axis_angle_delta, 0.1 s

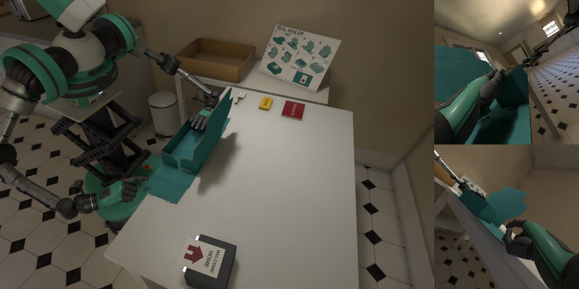R 465 -296 752, 49 53 -69, 47 50 73, 0, tips 32 78 95, 29 110 121, 5 41 64, -9 38 58, -22 38 55. L 521 93 759, -1 -68 -73, -17 72 -67, 28, tips 49 -105 74, 27 -144 97, 4 -153 101, -18 -145 98, -40 -124 83. Base. Camera 924 -643 1476, -28 67 -69, 92 39 1

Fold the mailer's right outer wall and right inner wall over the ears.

right position: -2.8 -0.5 -1.1; rotation: 0.24 -0.33 -0.91 2.7; thumb: 0.0 0.0 0.0; index: 0.0 0.1 0.0; middle: 0.0 0.0 0.0; ring: 0.0 0.0 0.0; little: 0.0 0.0 0.0
left position: -0.1 -0.1 -0.6; rotation: 0.20 0.95 -0.23 0.2; gripper: 2.9; thumb: 0.1 0.1 0.2; index: 0.0 0.0 0.0; ring: 0.0 0.0 0.0; little: -0.1 0.0 0.0
